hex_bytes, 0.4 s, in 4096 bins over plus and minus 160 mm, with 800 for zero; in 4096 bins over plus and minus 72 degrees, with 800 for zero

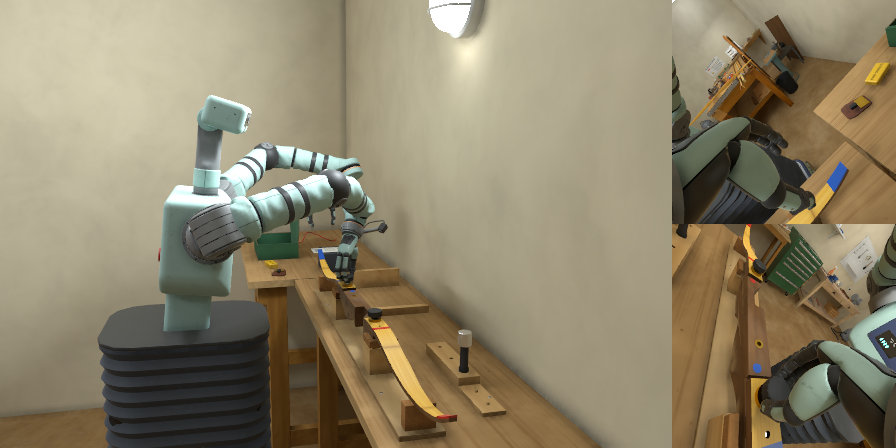R 28 441 1593, 0 100 0, -48 0 -88, 26, tips 14 20 104, 18 59 105, 3 58 105. L -51 365 2005, 1 100 1, 99 -1 17, 58, tips 13 -4 105, 17 -74 105, 3 -75 106. Base. Camera 583, 0 18 98, 100 1 0

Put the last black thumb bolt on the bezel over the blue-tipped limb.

7F48078027FE805D44DB27F08067FF8008008008008008007FB8047FE800800800468800800800800800800800800800800800800
